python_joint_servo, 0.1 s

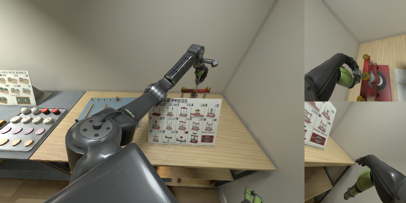R joints 26 47 -90 129 -47 -86 96, 367 -134 72, 58 0 -81, 81 -2 58, 96, tips 15 -12 123, 21 106 124, 4 106 125, -13 107 122, -28 104 102. L joints 69 25 -19 59 32 -86 -2, 678 330 291, 0 2 -100, -100 6 0, 21, tips 17 -30 124, 24 -66 125, 6 -67 125, -10 -40 62, -21 -39 55. Torso joints 452. Base. Head 51 43. Camera 75 66 647, 46 57 -68, 78 -63 0
right.servo_j([0.458, 0.813, -1.576, 2.256, -0.819, -1.497, 1.678])
right.gripper.move(0.096)
right.move_thumb(0.015, -0.012, 0.123)
right.move_index(0.021, 0.106, 0.124)
right.move_middle(0.004, 0.106, 0.125)
right.move_ring(-0.013, 0.107, 0.122)
right.move_little(-0.028, 0.104, 0.102)
left.servo_j([1.200, 0.433, -0.326, 1.028, 0.555, -1.501, -0.028])
left.gripper.move(0.021)
left.move_thumb(0.017, -0.030, 0.124)
left.move_index(0.024, -0.066, 0.125)
left.move_middle(0.006, -0.067, 0.125)
left.move_ring(-0.010, -0.040, 0.062)
left.move_little(-0.021, -0.039, 0.055)
torso.move(0.452)
base.move(0.000, 0.000, 0.000)
head.move(0.895, 0.742)

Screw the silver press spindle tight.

right.servo_j([0.459, 0.812, -1.576, 2.255, -0.818, -1.497, 1.677])
left.servo_j([1.277, 0.439, -0.295, 0.829, 0.775, -1.485, -0.468])
left.gripper.move(0.023)
left.move_thumb(0.017, -0.029, 0.124)
left.move_index(0.024, -0.068, 0.125)
left.move_middle(0.006, -0.069, 0.125)
left.move_ring(-0.010, -0.040, 0.064)
left.move_little(-0.021, -0.039, 0.056)
head.move(0.892, 0.741)
